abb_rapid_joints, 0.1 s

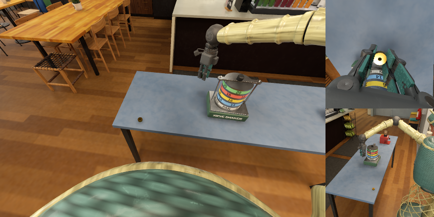R joints 115 25 55 86 116 69 -10, 839 -86 201, 0 1 -100, 86 -51 -1, 25. Torso joints 657. Base. Camera 125 15 701, 62 13 -77, 21 -98 0
MoveAbsJ [114.5,24.7,55.0,86.0,115.9,69.1,-10.0], vmax, fine, tool0;
g_MoveTo 24.8;
Set_torso [657.4];
Set_base [0.0,0.0,0.0];

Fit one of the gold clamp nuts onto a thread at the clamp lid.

MoveAbsJ [114.5,26.6,58.3,86.1,114.6,72.8,-31.9], vmax, fine, tool0;
g_MoveTo 0.0;
